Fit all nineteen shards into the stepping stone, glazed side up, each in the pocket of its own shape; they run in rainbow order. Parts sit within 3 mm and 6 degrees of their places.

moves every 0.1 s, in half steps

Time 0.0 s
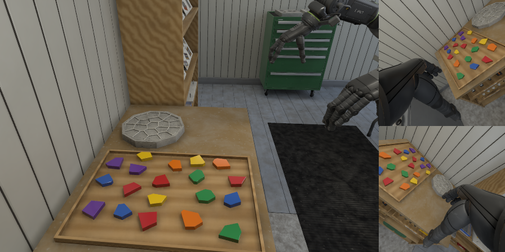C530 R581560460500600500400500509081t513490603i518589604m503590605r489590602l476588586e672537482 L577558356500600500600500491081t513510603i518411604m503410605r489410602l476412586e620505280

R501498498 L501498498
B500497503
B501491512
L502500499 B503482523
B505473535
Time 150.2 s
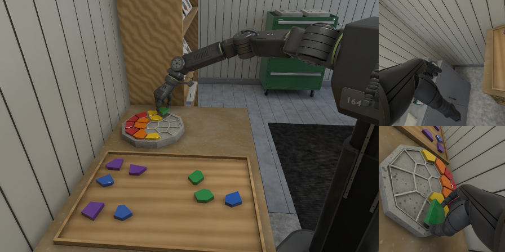C530 R471628511486598513430500428027t512511605i512564605m506538553r492534548l482534544e559556504 L568534334500600500578500563081t513510603i518411604m503410605r489410602l476412586e654481309

hold
hold
R510502493499502502500
R512506490499504504500
R512510490
R510510493
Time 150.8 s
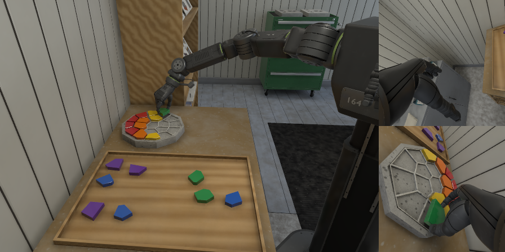C530 R471629510485598513429499429027t512511605i512564605m506538553r492534548l482534544e560557504 L568534334500600500578500563081t513510603i518411604m503410605r489410602l476412586e654481309

hold
hold
hold
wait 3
R511496495
hold
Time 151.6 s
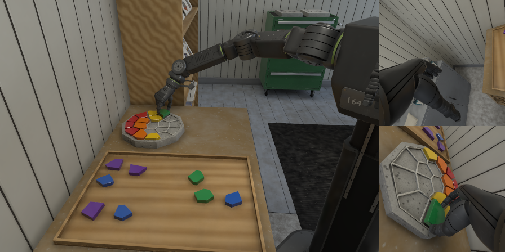C530 R471630510485598513429498430027t512511605i512564605m506538553r492534548l482534544e560557504 L568534334500600500578500563081t513510603i518411604m503410605r489410602l476412586e654481309

hold
Rt500515498i502486498r500501499l500501499
hold
hold
Rt500508499i501493499
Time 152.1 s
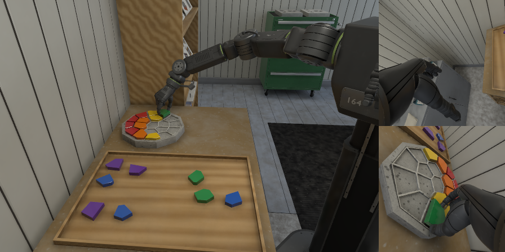C530 R472630510485598513429499430027t512511604i513564605m506538553r492535547l482535543e560557504 L568534334500600500578500563081t513510603i518411604m503410605r489410602l476412586e654481309

R509498495t501500500i499500500r500499501l500499501
R509496495t501499500i500501500
R509492495t501498500i500501500
R508484498t500498500i500502500
R509476495500498500500t500497500i500502500
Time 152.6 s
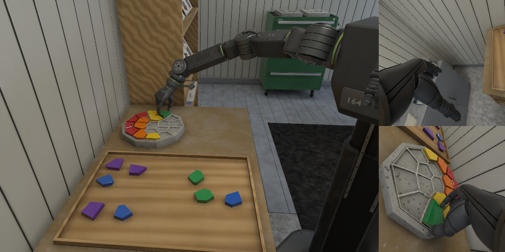C530 R472630510485598513429499430031t512509604i513566605m506538553r492534548l482534544e561557504 L568534334500600500578500563081t513510603i518411604m503410605r489410602l476412586e654481309

R511472488498492501500t500492500i500509500m500499504r500500502l500500501
R514472477498484499500i500510500m500498506r500501504l500499503
R519480459498470499500t500495500m500499507r500500504
R526488440499454496500m500500505l501498503
R533494417499436496500m500500504l501500503
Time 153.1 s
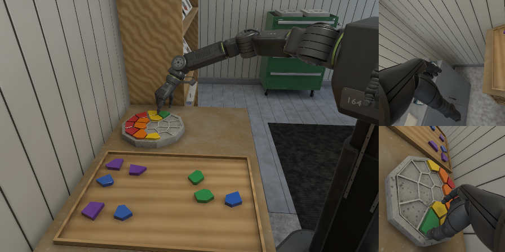C530 R474626505484598510440498420043t512501605i512577606m506536560r492534552l482533547e562556505 L568534334500600500578500563081t513510603i518411604m503410605r489410602l476412586e654481309

R538496400496422495500r500500502
R543496388496412493500l500501502
R545496386498408492500t500501500
R546494383498406492500r499500502l500500501e430464463
R546494383500406492500e417452454
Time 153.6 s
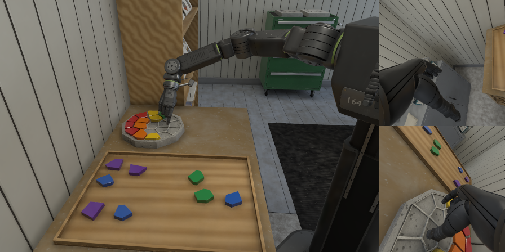C530 R480625483485599500496500400042t512501605i512577606m506536562r492534554l482533550e555555502 L568534334500600500578500563081t513510603i518411604m503410605r489410602l476412586e654481309

R546494383500406492500r500500501e410446444
R546496383500406492500e409452434
R543498382501406491500e410460425
R543498382502406493500e416474423 Le481504506
R543498382505406494500e421484420 Le481500506
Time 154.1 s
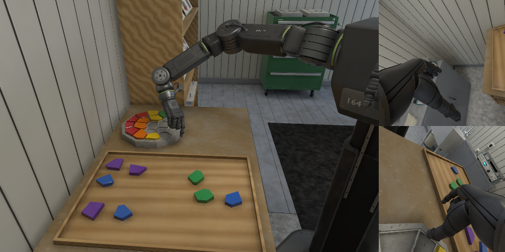C530 R487626462491599494553500415042t512502604i512577606m506536562r492534555l482533550e541547492 L568534334500600500578500563081t513510603i518411604m503410605r489410602l476412586e654482309

R547498381505406494500e426492414
R545500380505406494500e422488403
R543500382505408496500e421476386 Le480496504
R542498385505408496500e425466372
R541496387506408498500e431464362
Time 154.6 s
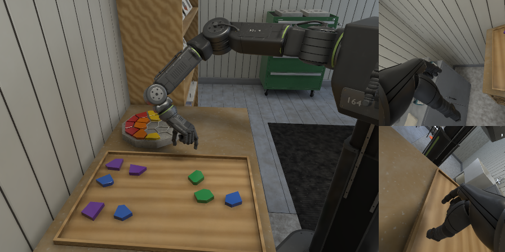C530 R496626435499600495597500474042t512502604i512577606m506536562r492534555l482533550e527542474 L568534334500600500578500563081t513510603i518411604m503410605r489410602l476412586e654481309

R539498390506410500500e441468357
R537502395506414500500e454476357
R533512408504426501500e467492372
R530522426504440501500
R522526449502460501500
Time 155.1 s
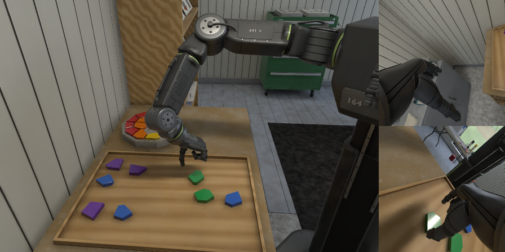C530 R503627414501600499595499532042t512502604i512577606m506536562r492534555l482533550e519537449 L568534334500600500578500563081t513510603i518411604m503410605r489410602l476412586e654481309

R514522471501476502500
R509512487
hold
hold
R504500501500500500500
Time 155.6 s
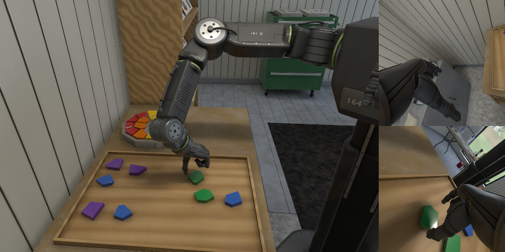C530 R504630410500600500591500542042t512502604i512577606m506536562r492534555l482533550e518538444 L568534334500600500578500563081t513510603i518411604m503410605r489410602l476412586e654481309

hold
hold
R502516501500498500500t500504500i500496500
R502530501
R504538501501496502500t500504500i500496500
R504532501t500504500i500496500e499538484
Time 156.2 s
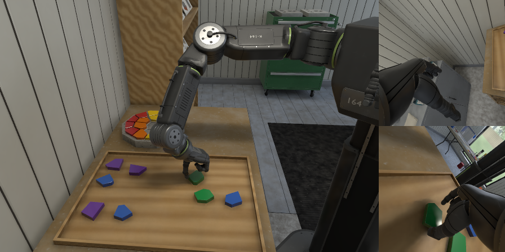C530 R504635410500600500590500543036t512506604i512573606m506536562r492534555l482533550e518541442 L568534334500600500578500563081t513510603i518411604m503410605r489410602l476412586e654481309

R504522501i500496500e500534494
R504512501500500500500t500503500i500496500e499534496
Rt500503500i500496500
Rt500504500i500496500
Rt500504500i500495500
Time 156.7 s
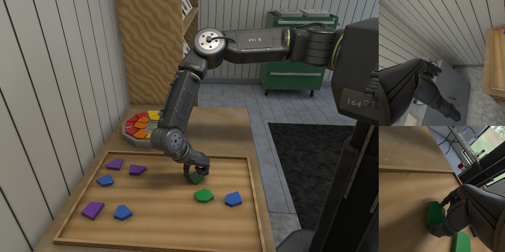C530 R504637410500600500590500543028t512510605i512566606m506536562r492534555l482533550e518545443 L568534334500600500578500563081t513510603i518411604m503410605r489410602l476412586e654481309

Rt500504500i500495500
Rt500503500i500497500
Rt501508499i501492499m500500499r500500498l500500499
Rt501514498i501487497m500500497l500500498
Rr500500497l501500498
Rt501515498i502485497m500500497l501500498
Rm500500497r500500498l501500498
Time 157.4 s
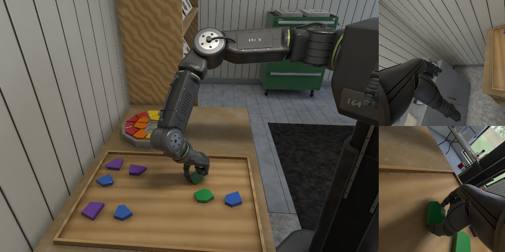C530 R504637410500600500590500543026t512512604i512565605m506536559r492534552l483533548e518545443 L568534334500600500578500563081t513510603i518411604m503410605r489410602l476412586e654481309

R503500503r500500498
Rm500500497r500500498l500500498
hold
Ri501486498m500500497r500500498l500500498
hold
hold
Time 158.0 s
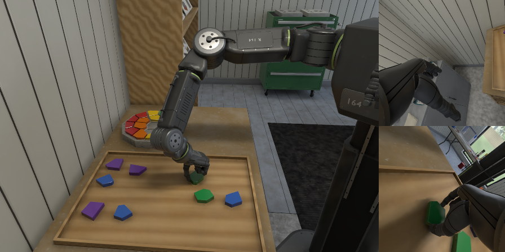C530 R504638411500600500590500543026t512512604i513565605m506536554r492534549l482533545e518545443 L568534334500600500578500563081t513510603i518411604m503410605r489410602l476412586e654481309

R502486501m500501499r499501498l500501499
R502472501
R501454504500506500500e501476502 Le480498504
R500444506500516500500e503464510
R496442514501532502500e504464520
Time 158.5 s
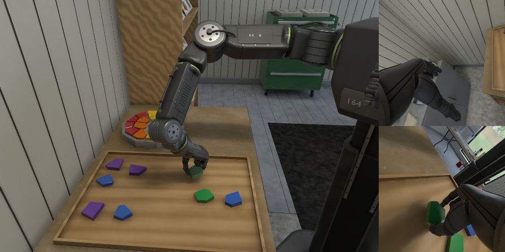C530 R504630411500600500592500539027t512512604i513565605m506537553r491535548l482534544e518540445 L568534334500600500578500563081t513510603i518411604m503410605r489410602l476412586e654481309

R490448522501548502500r500501499l500501499
R485464532501566502500e510508560
R481480539501582502500e518526578
R478492544501590502500e521536581
R477498547501594504500e525534580
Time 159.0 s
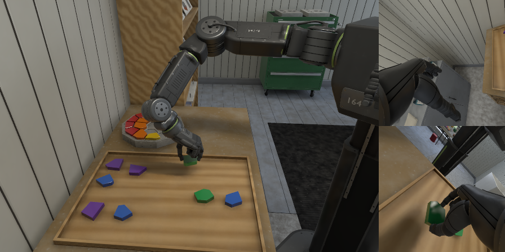C530 R499625418499600500599501488027t512512604i513565605m506537553r491535547l482535543e521540460 L568534334500600500578500563081t513510603i518411604m503410605r489410602l476412586e654481309

R476498545501596504500e529530575
R476498545501596504500e536530575 Le480502504
R476498543501596504500e538530570
R476498545501596504500
R476498545502596501500
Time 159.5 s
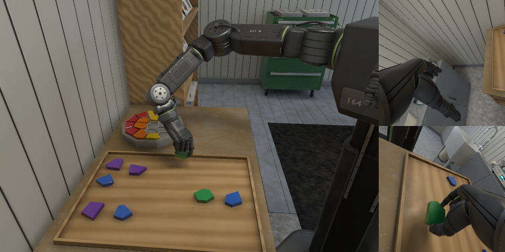C530 R493625427497600503568504427027t512512604i513565605m506537553r491535547l482535543e530545478 L568534334500600500578500563081t513510603i518411604m503410605r489410602l476412586e654481309

R476498545502596501500
R476498545502596501500
R476498543503596503500
R477496542502596501500
R478496544502596501500
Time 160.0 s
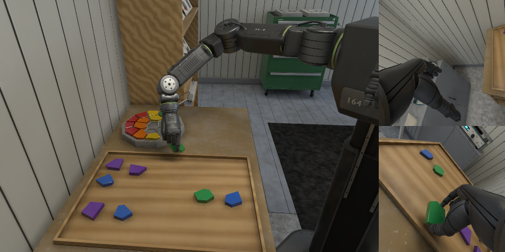C530 R487625437500600506506506400027t512512604i513565605m506537553r491535547l482535543e540546491 L568534334500600500578500563081t513510603i518411604m503410605r489410602l476412586e654481309

R476496545502596501500
R476498543502596501500
R476498543502596499500
R475498541502596499500
R475496541502596499500e512502507
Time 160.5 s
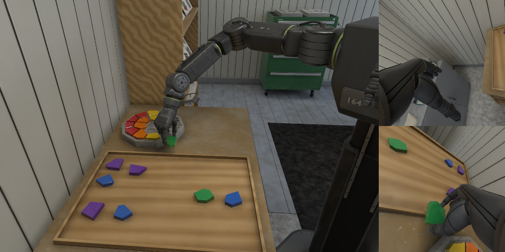C530 R481625446505600507441508419027t512512604i513565605m506537553r491535547l482535543e549546498 L568534334500600500578500563081t513510603i518411604m503410605r489410602l476412586e654481309

R476498543502596499500e507504504
R476496543502596499500
R476498543502596499500
R474498544502598499500
R474498544502598499500
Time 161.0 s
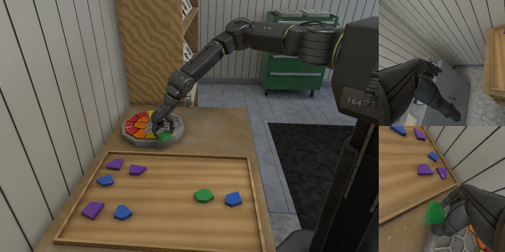C530 R475625455510599502404510475027t512512604i513565605m506537553r491535547l482535543e551546500 L568534334500600500578500563081t513510603i518411604m503410605r489410602l476412586e654481309

R474498544502598499500
R474498544502598499500
R474498546501598498500
R474498546501598498500
R477498547499598498500
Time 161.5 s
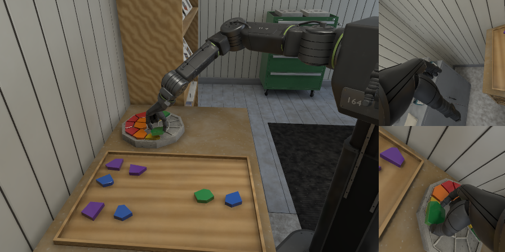C530 R469625464511599494410512542027t512512604i513565605m506537553r491535547l482535543e546546496 L568534334500600500578500563081t513510603i518411604m503410605r489410602l476412586e654481309

R478500544499598498500
R478498544499596498500
R477498542499596498500
R481498539499590498500
R484500536499582498500e443502438
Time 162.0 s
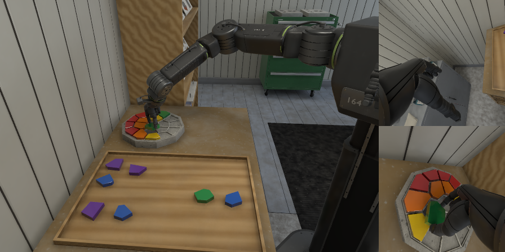C530 R463625473506599487457514589027t512512604i513565605m506537553r491535547l482535543e538546488 L568534334500600500578500563081t513510603i518411604m503410605r489410602l476412586e654481309

R490504528499566498500
R492506521500548500500
R498508513502528499500
R502508506502514499500
R505506503
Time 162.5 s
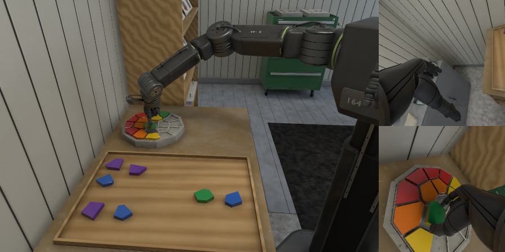C530 R461627477503599486483514597027t512512604i513565605m506537553r491535547l482535543e532546482 L568534334500600500578500563081t513510603i518411604m503410605r489410602l476412586e654481309

hold
hold
hold
R508504498
R508510498500502500500
R508514500
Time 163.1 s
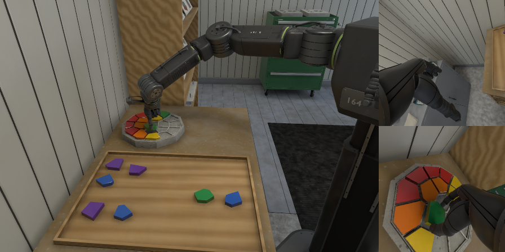C530 R461628477503599486483514598027t512512604i513565605m506537553r491535547l482535543e532547481 L568534334500600500578500563081t513510603i518411604m503410605r489410602l476412586e654481309

R506514500
R506512500
R508508498
hold
hold
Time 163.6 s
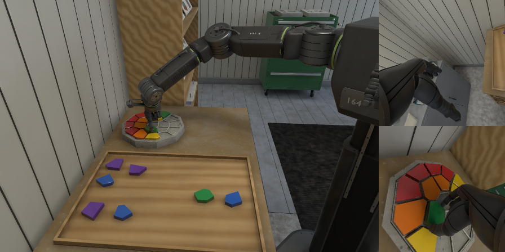C530 R461631477503599486484514598027t512512604i513565605m506537553r491535547l482535543e531548480 L568534334500600500578500563081t513510603i518411604m503410605r489410602l476412586e654481309

R506498500
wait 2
Rt501508499i500493499
R506500498t500499500i500499500
R506498498i500501500
R506494498t500498500i501502500
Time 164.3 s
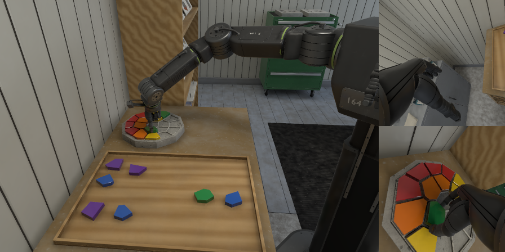C530 R461631477503599486484514598029t512510604i512566605m506537553r491535547l482535543e531548480 L568534334500600500578500563081t513510603i518411604m503410605r489410602l476412586e654481309

R506484500t500498500i500502500
R506476498t500498500i500503500
R508470493501494498500t500493500i500509500m500499504r500500503l500500502
R514470483501484498500t500493500i500509500m500499506r500499503l500499503
R524478463503468495500i500507500m500499507r500499506l501498505
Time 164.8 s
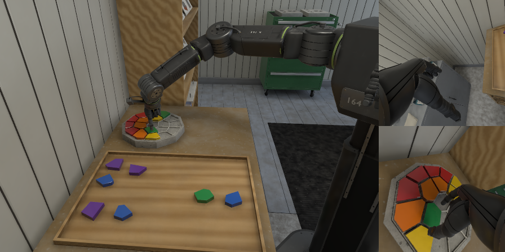C530 R462627476504599486481514597038t512504605i513574605m506536556r492535549l482535544e532547482 L568534334500600500578500563081t513510603i518411604m503410605r489410602l476412586e654481309

R534486441505450494500m500500505r500500504l500499503
R544494419508432491500m500501504r500500503l500500503
R554496402510418491500r500500502l500500501
R559498392510408493500l500500501
R563498386510404493500l500500501
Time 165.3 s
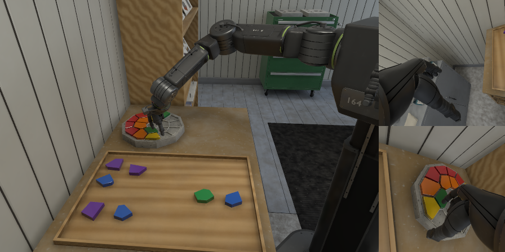C530 R470625460513599497439511578043t512501604i512577605m506537562r492534554l482533548e536546486 L568534334500600500578500563081t513510603i518411604m503410605r489410602l476412586e654481309

R565500386513402494500r500500501
R565500384513402496500e488496489
R567500383514402498500l501500501
R567500383513404500500r500499501
R567500385513404502500
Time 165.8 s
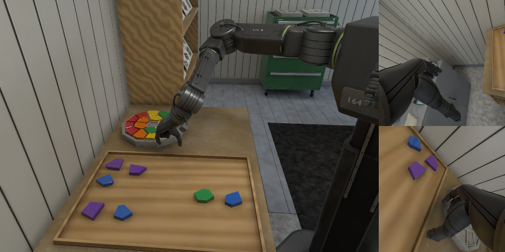C530 R483625437511598516403507521043t512501604i512577605m506537562r492534555l482533550e535546486 L568534334500600500578500563081t513510603i518411604m503410605r489410602l476412586e654480309

R567502385514402504500l500499500
R569500385512402507500
R570502387511402507500
R570502387509404508500
R568502389509404510500
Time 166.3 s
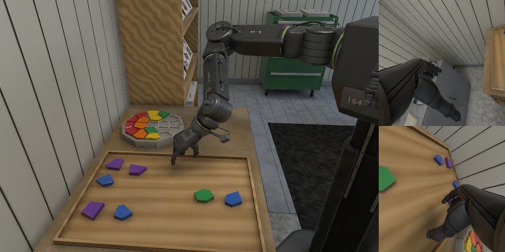C530 R496625414490596526411504454043t512501604i512577605m506537562r492533556l482533550e531547480 L568534334500600500578500563081t513510603i518411604m503410605r489410602l476412586e654480309

R567504392508406512500
R565506397506410513500
R557516412503422510500e474504456
R547526429500436508500
R532528453499456504500
